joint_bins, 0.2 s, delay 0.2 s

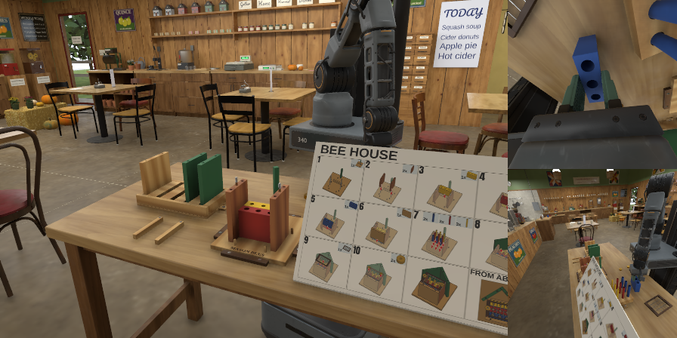R joints -51 36 134 0 10 -34, 254 236 82, 0 0 -100, 100 -9 0, 30. Torso joints 578. Base. Camera 1210 562 468, -74 -59 -33, -62 78 -3

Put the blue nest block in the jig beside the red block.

132 101 132 128 151 124 59 128 128 128 128
